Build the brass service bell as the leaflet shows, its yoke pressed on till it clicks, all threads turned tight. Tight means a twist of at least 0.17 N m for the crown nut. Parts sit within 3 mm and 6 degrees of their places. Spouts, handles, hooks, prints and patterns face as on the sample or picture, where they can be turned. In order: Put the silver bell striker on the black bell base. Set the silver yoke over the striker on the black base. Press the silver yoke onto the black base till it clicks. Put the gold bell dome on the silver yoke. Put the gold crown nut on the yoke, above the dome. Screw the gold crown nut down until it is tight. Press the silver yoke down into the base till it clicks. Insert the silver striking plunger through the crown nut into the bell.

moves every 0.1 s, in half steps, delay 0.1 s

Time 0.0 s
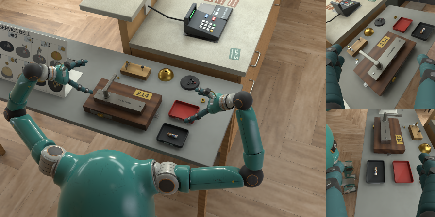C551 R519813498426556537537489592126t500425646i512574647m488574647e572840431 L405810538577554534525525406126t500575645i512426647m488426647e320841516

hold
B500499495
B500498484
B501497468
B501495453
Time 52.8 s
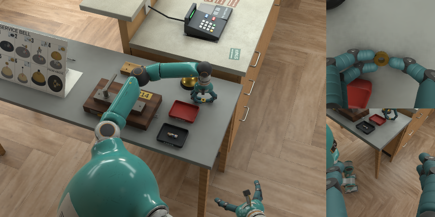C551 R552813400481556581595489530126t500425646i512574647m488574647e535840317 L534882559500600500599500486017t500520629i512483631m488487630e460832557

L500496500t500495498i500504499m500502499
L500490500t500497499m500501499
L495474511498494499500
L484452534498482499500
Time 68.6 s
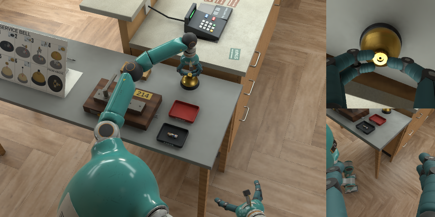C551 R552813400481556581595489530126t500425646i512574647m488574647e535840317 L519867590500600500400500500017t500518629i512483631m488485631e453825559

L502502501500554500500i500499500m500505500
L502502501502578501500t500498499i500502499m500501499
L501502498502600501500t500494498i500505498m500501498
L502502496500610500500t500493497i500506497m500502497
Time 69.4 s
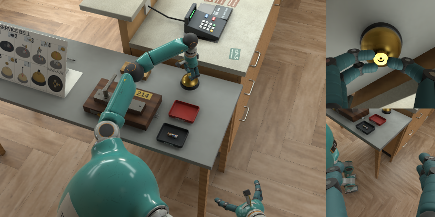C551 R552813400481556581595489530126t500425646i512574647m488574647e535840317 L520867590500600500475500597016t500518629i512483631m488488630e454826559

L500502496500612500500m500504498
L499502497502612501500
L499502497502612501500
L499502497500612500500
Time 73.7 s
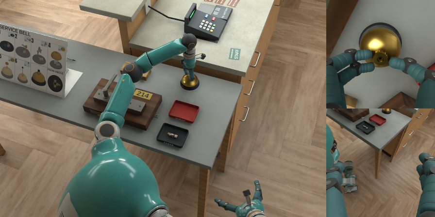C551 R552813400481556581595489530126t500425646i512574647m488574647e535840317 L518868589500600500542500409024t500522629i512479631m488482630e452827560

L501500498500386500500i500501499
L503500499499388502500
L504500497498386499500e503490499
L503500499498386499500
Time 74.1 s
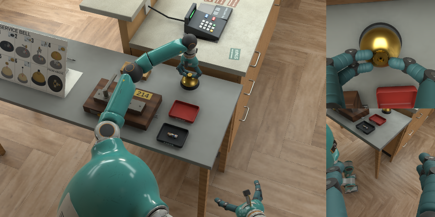C551 R553814400481556581595489530126t500425646i512574647m488574647e535840317 L519868589500600500598500482024t500521629i512480630m488481630e453827560

L502498501500386500500
L504500500499386502500
L504500502498388499500
L504500502498388499500
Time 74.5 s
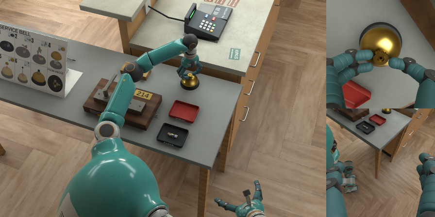C551 R552813400481556581595489530126t500425646i512574647m488574647e535840317 L519868589500600500585500553024t500521629i512480630m488481630e453826559

L501500503500386500500
L501500503499386502500
L501500503498386499500
L501500503498388499500
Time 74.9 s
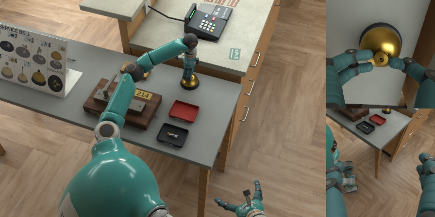C551 R552813400481556581595489530126t500425646i512574647m488574647e535840317 L520868589500600500516500599024t500521629i512480630m488481630e454826559

L498500504500388500500
L499500502499386502500
L499500502498386499500
L499500502498388499500e500492500
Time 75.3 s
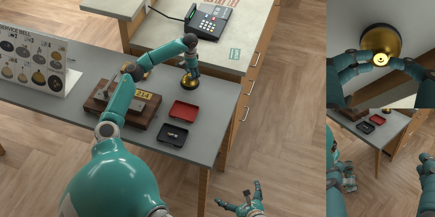C551 R552813400481556581595489530126t500425646i512574647m488574647e535840317 L520868590500600500436500577024t500521629i512480630m488481630e454826559

L496500503498388499500
L497500501500386500500
L497500501499394502500
L497500501498434499500
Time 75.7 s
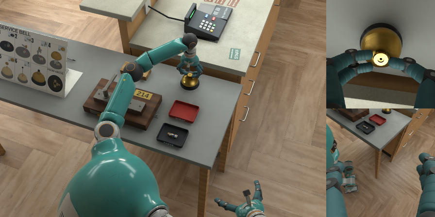C551 R552813400481556581595489530126t500425646i512574647m488574647e535840317 L519868590500600500400500505024t500521629i512480630m488481630e454825559

L500500500500476500500
L500500500500496500500
hold
Lt500496500i500504500m500504500
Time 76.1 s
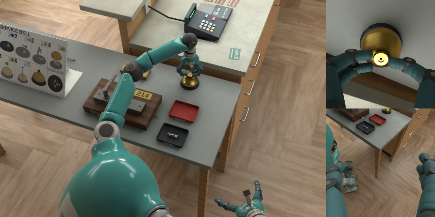C551 R552813400481556581595489530126t500425646i512574647m488574647e535840317 L519868590500600500400500494024t500521629i512480630m488481630e453825559

L500500500500504500500t500495500i500505500
L500500500500506500500t500500501m500505500
L500500500500510500500t500502500i500502500m500505500
L500502500500516500500i500499500m500505500
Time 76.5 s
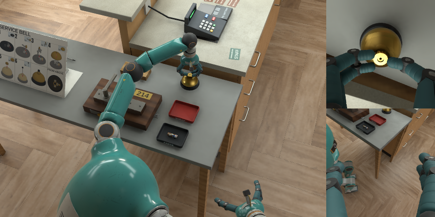C551 R552813400481556581595489530126t500425646i512574647m488574647e535840317 L519867590501600500400501501018t500520630i512484631m488486630e453825559

L500502500500532500500i500499500m500505500
L502502501500554500500t500498499i500502499m500500499
L503502499502580501500t500494498i500505498m500502498
L502502496502600501500t500492497i500507497m500504498
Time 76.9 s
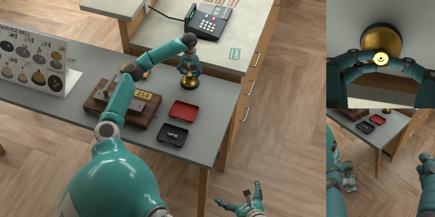C551 R552813400481556581595489530126t500425646i512574647m488574647e535840317 L519868590500600500407500538016t500519629i512483630m488488629e454826559

L502500496502610501500
L502502496500612500500t500495498m500503499
L502502496500612500500t500494497m500504498
L502502496502612501500t500493497i500507497
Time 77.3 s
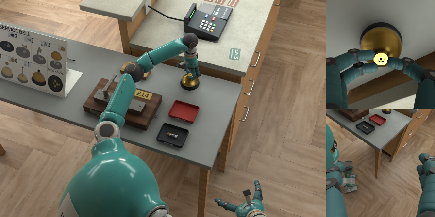C551 R552813400481556581595489530126t500425646i512574647m488574647e535840317 L520868590500600499465501594016t500519629i512484631m488488630e454826559

L500502496502612501500
L499502497500612500500
L499502497500612500500
L499502497501612498500
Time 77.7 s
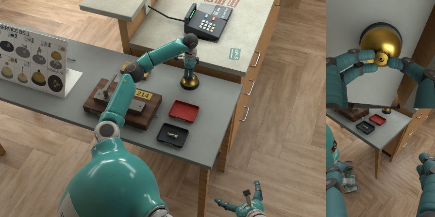C551 R552813400481556581595489530126t500425646i512574647m488574647e535840317 L520868589500600500546500589016t500519629i512484631m488488630e454827559

L499502497501612498500e495494502
L499502497502612501500
L498502499502612501500
L498502499500612500500
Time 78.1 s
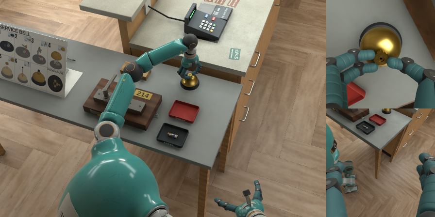C551 R552813400481556581595489530126t500425646i512574647m488574647e535840317 L519868589500600500597500525015t500518629i512483631m488489630e453826559

L498502499501612498500
L497502501501612498500
L497502501502612501500
L497502501502612501500
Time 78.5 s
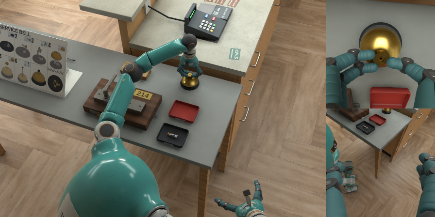C551 R552813400481556581595489530126t500425646i512574647m488574647e535840317 L518868589500600500583500445015t500518629i512483631m488489630e452827560

L499502502500612500500
L499502502500614500500
L499502502501612498500
L501502503501612498500
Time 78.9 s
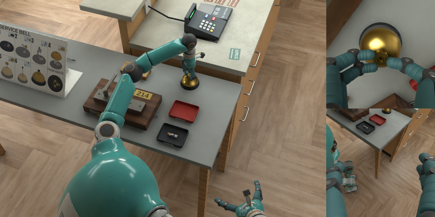C551 R552813400481556581595489530126t500425646i512574647m488574647e535840317 L518868590500600500514500401015t500518629i512483631m488488630e452828560

L501502503500612500500
L501502503502612501500
L502502501502612501500
L504502502500604500500
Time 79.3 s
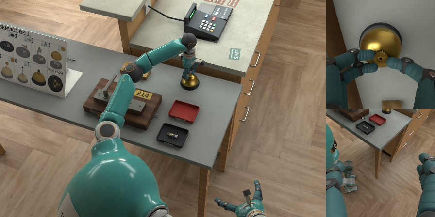C551 R552813400481556581595489530126t500425646i512574647m488574647e535840317 L518868590500600500436500423015t500518629i512483631m488488630e453828560

L502502501500566500500
L501502498500524500500
L501502498500504500500
hold
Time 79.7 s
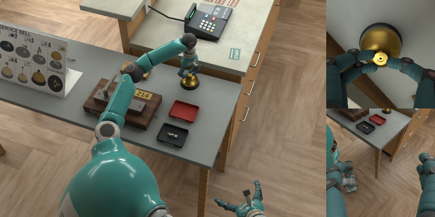C551 R552813400481556581595489530126t500425646i512574647m488574647e535840317 L518868590500600500416500446015t500518629i512483631m488488630e453828560

L500500500
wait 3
L501502498500496500500t500495497i500507497
L501502498500490500500t500498499i500503499m500502499
L501502498500474500500t500501500i500499500m500499500
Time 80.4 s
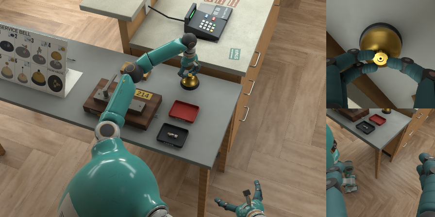C551 R552813400481556581595489530126t500425646i512574647m488574647e535840317 L518868590500600500417500444015t500518629i512483631m488488630e453828560

L499502497500452500500t500502500i500498500m500498500
L499502497498422499500t500503500i500496500m500497500
L499502497498400499500t500503500m500497500
L499500497500390500500i500499500
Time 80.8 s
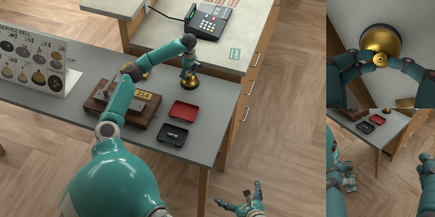C551 R552813400481556581595489530126t500425646i512574647m488574647e535840317 L518868590501600500450500413021t500521629i512480631m488485630e453829560

L499498497499386502500t500501500
L499498497497386501500t500499500m500497500
L501500498498386499500m500497500
L501500498500388500500
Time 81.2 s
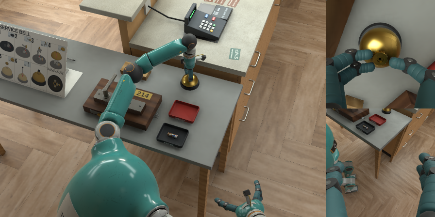C551 R552813400481556581595489530126t500425646i512574647m488574647e535840317 L518868589500600499532499405023t500521629i512480631m488483630e453829560

L501500498500388500500
L504500497500386500500
L503500499500386500500
L503500499498388499500e504492500
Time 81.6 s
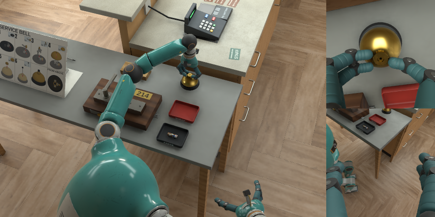C551 R552813400481556581595489530126t500425646i512574647m488574647e535840317 L519868589500600500592500461023t500521629i512480631m488481630e453829560

L503500499498388499500
L504498502498386499500
L504500502499386502500
L504500502499386502500
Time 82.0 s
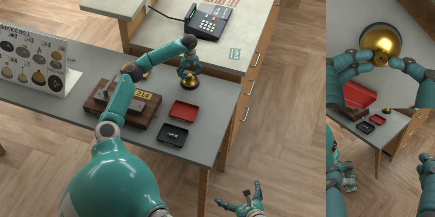C551 R552813400481556581595489530126t500425646i512574647m488574647e535840317 L519868589501600500590500543023t500521629i512480631m488481630e454828559

L502500501500386500500
L502500501498388499500
L501500503498388499500
L501500503498388499500
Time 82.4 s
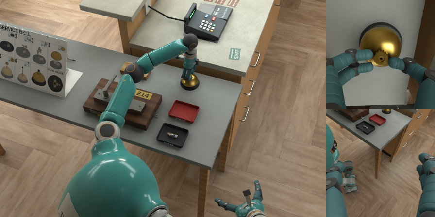C551 R552813400481556581595489530126t500425646i512574647m488574647e535840317 L520868589500600500527500596023t500521629i512480631m488481630e454828559

L498500504499386502500
L498500504499386502500t500500501
L499500502500388500500
L498500504498386499500m500499500
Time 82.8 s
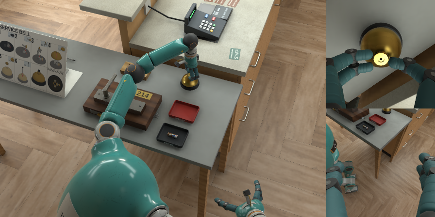C551 R552813400481556581595489530126t500425646i512574647m488574647e535840317 L520868590500600500445500584024t500521629i512480631m488481630e455828559

L496500503498386499500e497492501
L497500501500386500500
L497500501500396500500
L498500499498434499500
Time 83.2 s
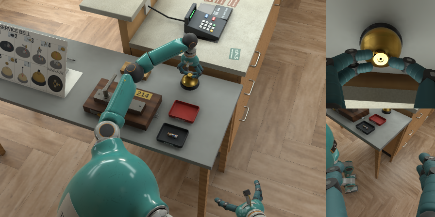C551 R552813400481556581595489530126t500425646i512574647m488574647e535840317 L519868590500600500401500515024t500521630i512480631m488480630e454827559

hold
L500500500500496500500
hold
hold
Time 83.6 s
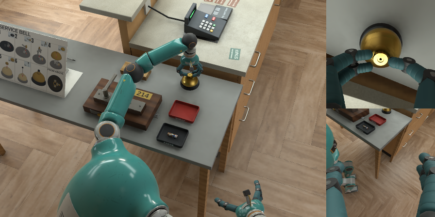C551 R552813400481556581595489530126t500425646i512574647m488574647e535840317 L519868590500600500400500495024t500521630i512480631m488480630e454827559

L500500500500502500500t500496500i500505500m500504501
L500500500500506500500t500495500
L500500500500510500500t500498500i500505500m500505500
L502500501500516500500t500501499i500501499m500506499
L502500501500534500500m500506499
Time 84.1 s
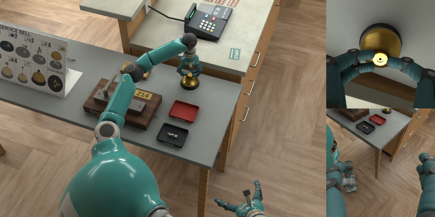C551 R552813400481556581595489530126t500425646i512574647m488574647e535840317 L519868590500600500400500501018t500519630i512483632m488484631e454827559

L502502501500554500500i500500499m500505500
L503502499502580501500t500499500i500501500m500500499
L502502496502600501500t500496499i500504499m500501499
L502502496500610500500t500493497i500506498m500502498
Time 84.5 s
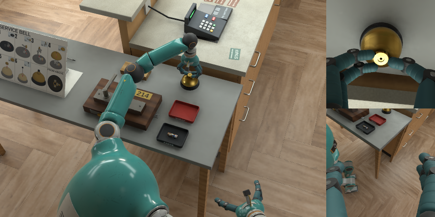C551 R552813400481556581595489530126t500425646i512574647m488574647e535840317 L519868590500600500412500547017t500520630i512483631m488488630e454828559

L501500498500612500500t500491496i500507497m500505498
L502500496502612501500t500492496
L502502496503612499500i500508496m500506497
L500502496501612498500
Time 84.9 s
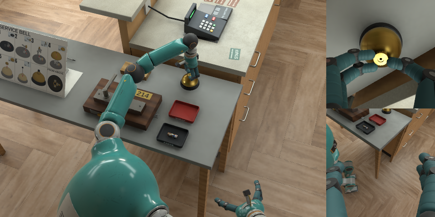C551 R552813400481556581595489530126t500425646i512574647m488574647e535840317 L520868590500600500476500597016t500518629i512484631m488488630e454828559

L500502496500612500500
L499502497502610501500
L499502497502612501500
L499502497502612501500
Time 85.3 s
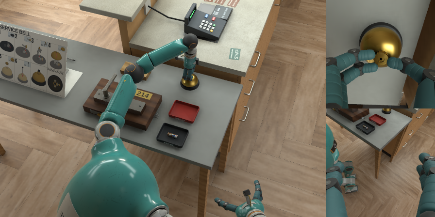C551 R552813400481556581595489530126t500425646i512574647m488574647e535840317 L519868589500600500564500577015t500519629i512484631m488488630e454828559

L499500497500612500500
L498500499500612500500
L498502499501612498500
L498502499501612498500
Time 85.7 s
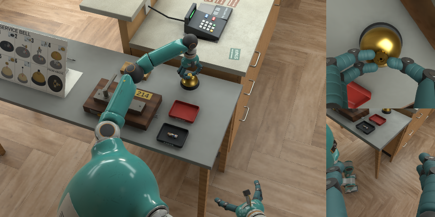C551 R552813400481556581595489530126t500425646i512574647m488574647e535840317 L519868589500600499599500514015t500518629i512483631m488489630e453829560

L497502501501612498500
L497502501502612501500e496496500
L497502501502612501500
L499502502500612500500
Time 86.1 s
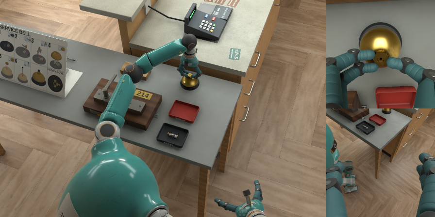C551 R552813400481556581595489530126t500425646i512574647m488574647e535840317 L518868589500600500577500436015t500518629i512483631m488489630e453828560

L499502502500612500500
L499502502501612498500
L501502503501612498500
L501502503500612500500
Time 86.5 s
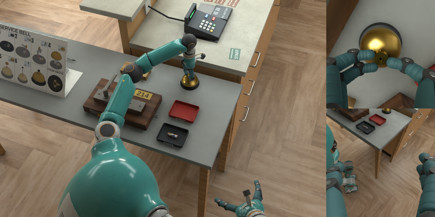C551 R552813400481556581595489530126t500425646i512574647m488574647e535840317 L518868590501600500504500400015t500518629i512483631m488489630e452829560

L501502503502612501500
L504502502502612501500
L504502502500604500500
L503502499500566500500
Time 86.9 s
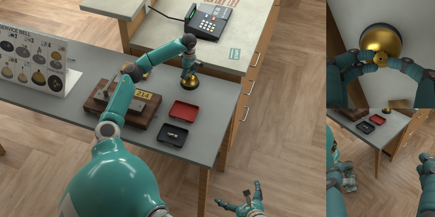C551 R552813400481556581595489530126t500425646i512574647m488574647e535840317 L518868590500600500428500430015t500518629i512483631m488489630e453829560

hold
hold
L501500498500500500500
hold
Lt500495498i500507496m500504498
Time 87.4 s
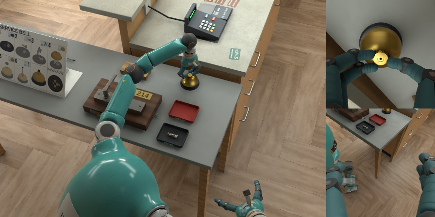C551 R552813400481556581595489530126t500425646i512574647m488574647e535840317 L518868590500600500416500446015t500518629i512483631m488489630e453829560

L501502498500496500500t500498499i500503499m500501499
L501502498500490500500t500501500i500499500m500499500
L501500498500472500500t500502500i500498500m500498500
L499500497500450500500t500504500i500496500m500496500
L499500497500422500500m500497500
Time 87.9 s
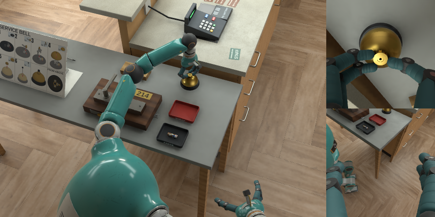C551 R552813400481556581595489530126t500425646i512574647m488574647e535840317 L518868590500600500425500434019t500520629i512482631m488487630e453829560

L498500499500400500500t500501500i500499500
L498500499498390499500e497490501
L499500497498386499500m500496500
L499498497500386500500
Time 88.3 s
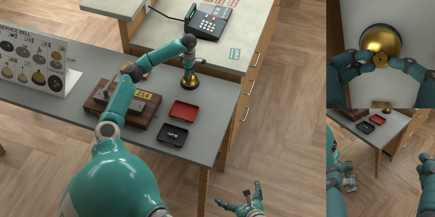C551 R552813400481556581595489530126t500425646i512574647m488574647e535840317 L518868590500600500489500401023t500522629i512480631m488484630e452828560

L500500496500386500500
L502500496498386499500
L503500499498388499500t500499501
L503500499497388501500
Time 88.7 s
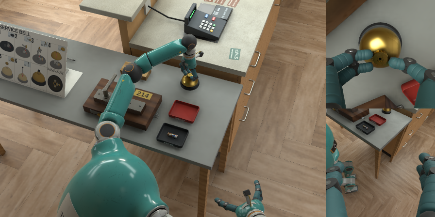C551 R552813400481556581595489530126t500425646i512574647m488574647e535840317 L518868589501600500568499427024t500521629i512480631m488481630e452828560

L503500499497386501500
L503500499500386500500
L503500499500386500500
L503500499500386500500
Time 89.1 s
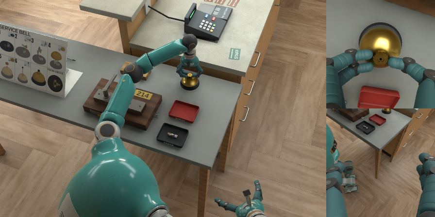C551 R552813400481556581595489530126t500425646i512574647m488574647e535840317 L519868589500600500600500503023t500521630i512480631m488481630e453828560

L504500502497388501500
L504500502498388499500
L502500501500386500500
L501500503499386502500
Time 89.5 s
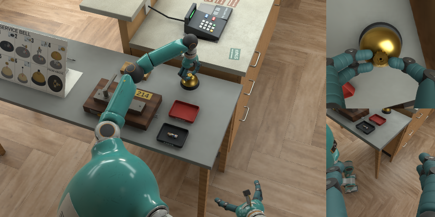C551 R552813400481556581595489530126t500425646i512574647m488574647e535840317 L520868589501600500564500577023t500521630i512480631m488481630e454828559

L501498503497388501500
L501500503498388499500e496490498
L498500504500386500500
L498500504500386500500t500500499
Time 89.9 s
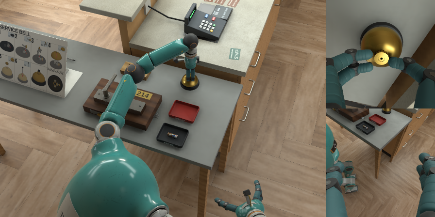C551 R552813400481556581595489530126t500425646i512574647m488574647e535840317 L520868590500600500485500599024t500521630i512480631m488481630e454827559

L499500502500388500500
L498500504498388499500
L496500503498386499500
L497500501498386499500
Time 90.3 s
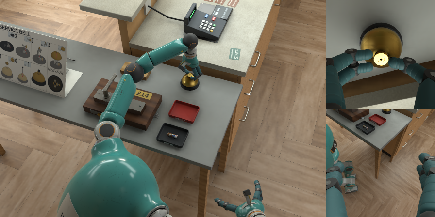C551 R552813400481556581595489530126t500425646i512574647m488574647e535840317 L519868590500600500416501554024t500521629i512480631m488481630e454827559

L498500499500396500500
L497500501500434500500
hold
L500500500500496500500
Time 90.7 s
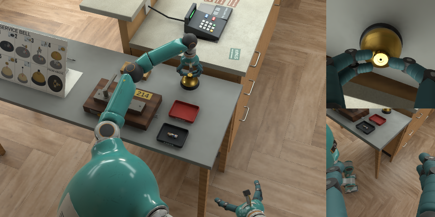C551 R552813400481556581595489530126t500425646i512574647m488574647e535840317 L519868590500600500400500496024t500521629i512480631m488481630e453827559

hold
hold
Lt500496500i500505499m500504500
hold
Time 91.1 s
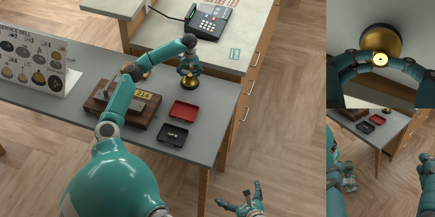C551 R552813400481556581595489530126t500425646i512574647m488574647e535840317 L519868590500600500400500495022t500520629i512481631m488481630e453827559

Lt500496501i500505500m500504501
Lt500502500i500501500m500505500
Li500500499m500505500
Lm500505500
L500500500t500494498i500505498m500503498
